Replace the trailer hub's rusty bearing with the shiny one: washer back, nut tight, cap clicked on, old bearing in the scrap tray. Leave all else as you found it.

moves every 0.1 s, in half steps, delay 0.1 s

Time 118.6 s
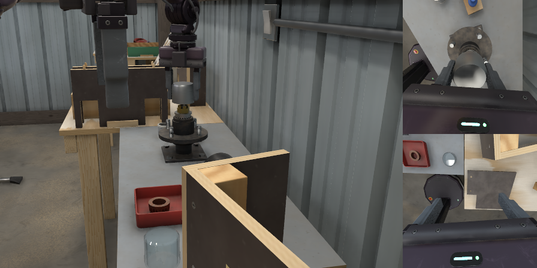C518 R475525356500600500531500405110e409448317 L488562497500600500598500480056e422470525

L496528502
L498518500
L496510500
hold
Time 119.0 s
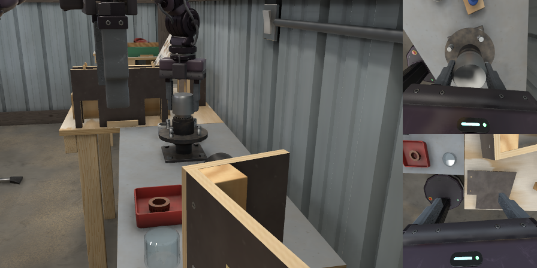C518 R475525356500600500531500405110e409448317 L488568498500600500598500480056e423472525

L498500500
hold
L498498500
L498498500
L498502500
L498506500
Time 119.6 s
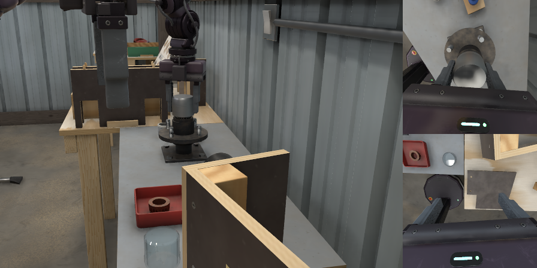C518 R475525356500600500531500405110e409448317 L488568498500600500598500480056e423472525

L498508500
L498510500
L496510500
L496508500
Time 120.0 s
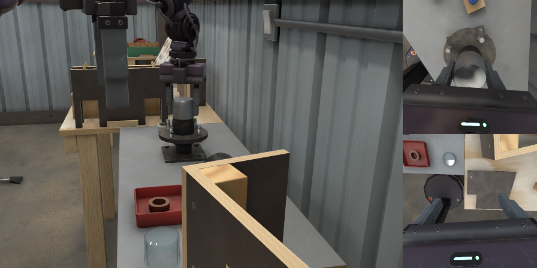C518 R475525356500600500531500405110e409448317 L488570497500600500598500480056e423473525

L498504500
hold
hold
L496504500
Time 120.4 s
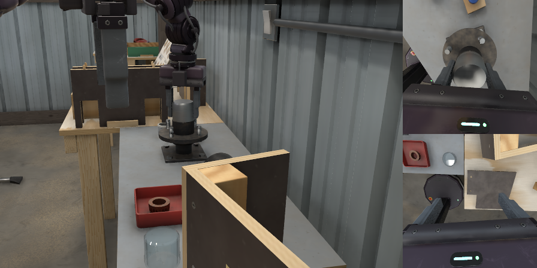C518 R475525356500600500531500405110e409448317 L488571497500600500598500480056e424474525

L496508500
L496514500
L496518500
L496522502
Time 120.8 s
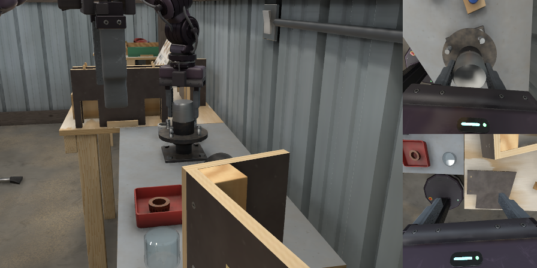C518 R474525356500600500531500405110e410448317 L488572497500600500598500480056e424474525

L498524500
L498526500
L498528502
hold
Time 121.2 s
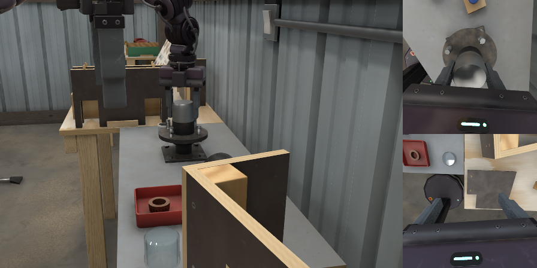C518 R474525356500600500531500405110e410448317 L488572497500600500598500480056e424474525

L498528502
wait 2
L498512502
L498502502500502500517
L498498500
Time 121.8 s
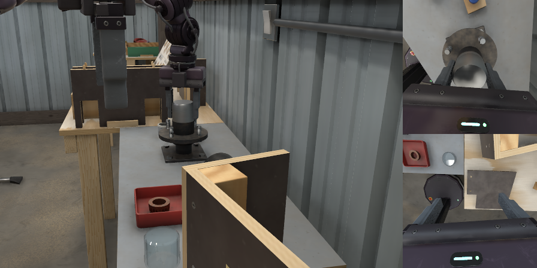C518 R475526356500600500530500405110e410448317 L488572497500600500598500480056e424474525

hold
hold
hold
hold
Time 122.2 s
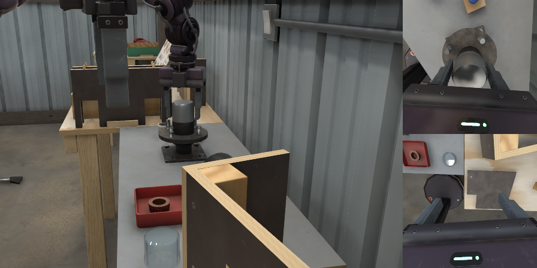C518 R475525356500600500530500405110e409448317 L488572497500600500598500480073e424474525

hold
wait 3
L496498502
hold
hold
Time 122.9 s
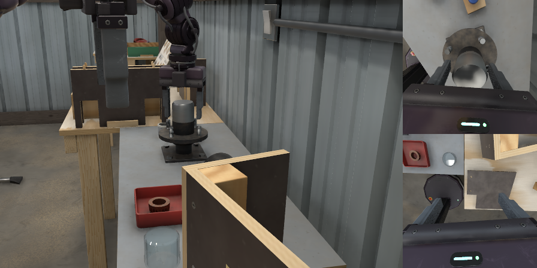C518 R475525356500600500531500405110e409448317 L488572498500600500598500480073e423474525

hold
L498484500
L498464500500500500517
L496444500
L496432500
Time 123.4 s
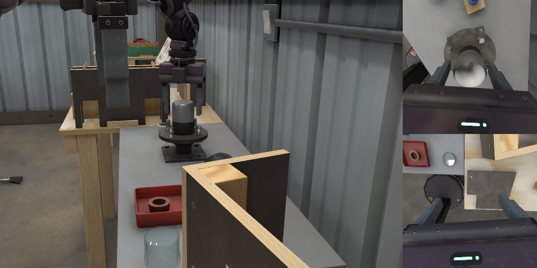C518 R475525356500600500531500405110e409448317 L488567498500600500598500480073e422471525

L498422500
L498416500
L498422500
L498434500e491462474
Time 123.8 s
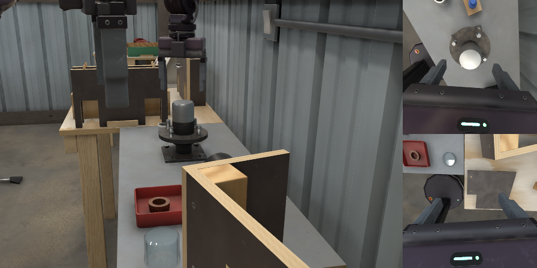C518 R475525356500600500531500405110e409448317 L488549498500600500598500480090e418464524

L498448500e491460470
L498458500e495472478
L498476500e502488488
hold
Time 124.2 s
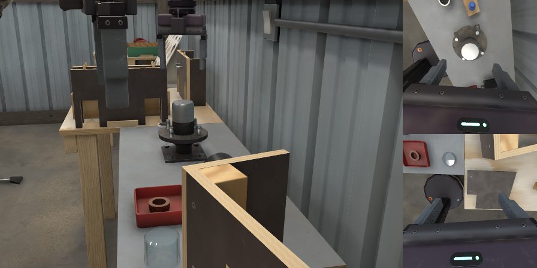C518 R475525356500600500531500405110e409448317 L488538497500600500598500480090e416457520

hold
hold
hold
hold
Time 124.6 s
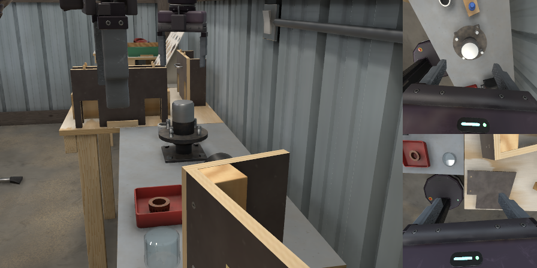C518 R475526356500600500531500405110e409448317 L488538498500600500598500480090e416457520

hold
hold
hold
hold
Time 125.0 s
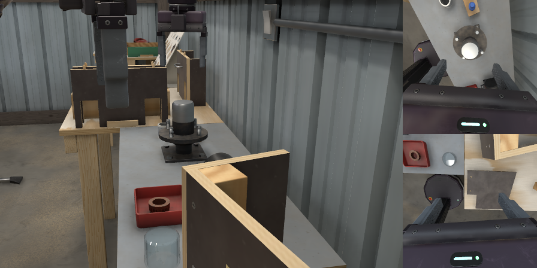C518 R475525356500600500531500405110e409448317 L488538497500600500598500480090e416457520

hold
hold
hold
hold
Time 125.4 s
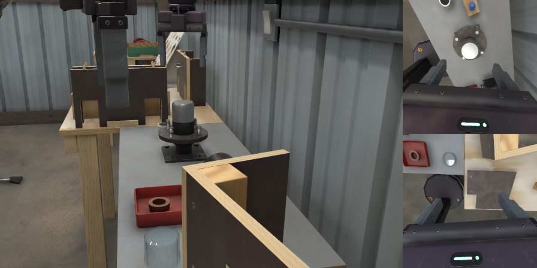C518 R475525356500600500531500405110e409448317 L488538497500600500598500480090e416457520

done
